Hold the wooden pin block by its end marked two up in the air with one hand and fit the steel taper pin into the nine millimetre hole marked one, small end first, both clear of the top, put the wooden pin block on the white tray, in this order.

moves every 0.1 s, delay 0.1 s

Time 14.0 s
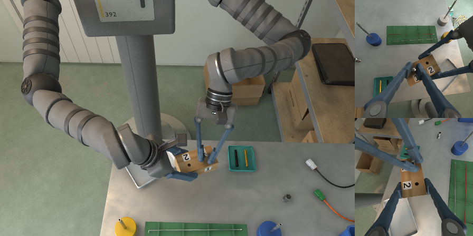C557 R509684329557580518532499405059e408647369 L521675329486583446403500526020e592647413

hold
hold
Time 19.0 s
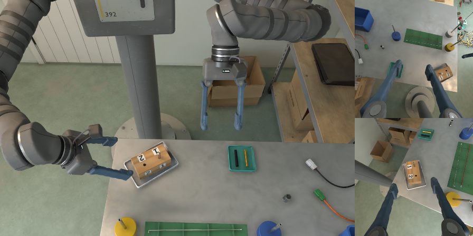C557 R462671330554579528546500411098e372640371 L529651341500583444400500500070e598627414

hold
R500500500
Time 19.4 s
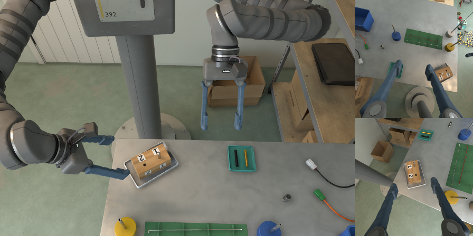C557 R461670330554580528546500411100e372640371 L529651341500583444400500500070e598627414

hold
hold
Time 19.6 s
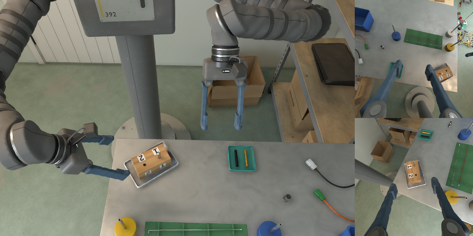C557 R461670330554579528546500411101e372640371 L529651341500583444400500500070e598627414

hold
hold
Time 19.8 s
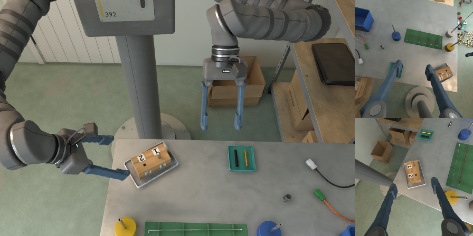C557 R461670330554579528546500411101e372640371 L529651341500583444400500500070e598627414

hold
hold
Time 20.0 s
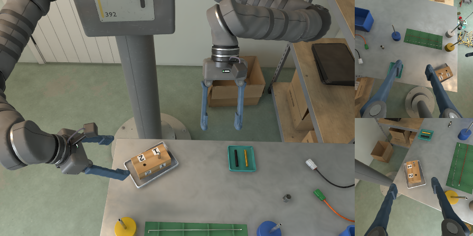C557 R461670330554579528546500411101e372640371 L529651341500583444400500500070e598627414

hold
hold
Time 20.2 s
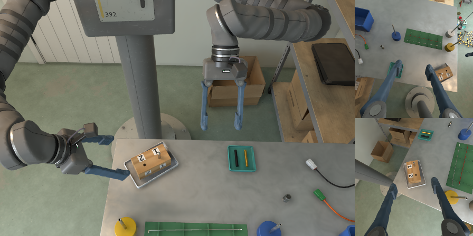C557 R461670330554579528546500411101e372640371 L529651341500583444400500500070e598627414

done
